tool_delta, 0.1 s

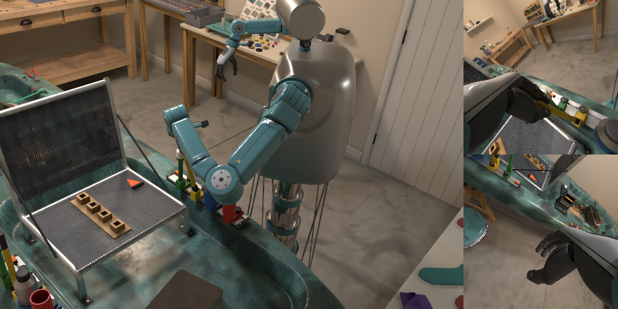R 41 816 1883, 28 95 14, -85 31 -43, 43, tips 15 18 125, 24 76 126, 6 76 125. L -113 845 1275, 19 98 3, 34 -4 -94, 6, tips 15 -35 124, 25 -55 126, 7 -58 125. Base. Camera 1066, 4 55 83, 100 -6 0

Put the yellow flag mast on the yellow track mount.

R500500500500500500499t500500500i500501500m500500500 L515504505502491500494t504478492i497512495m499510495 B500500500
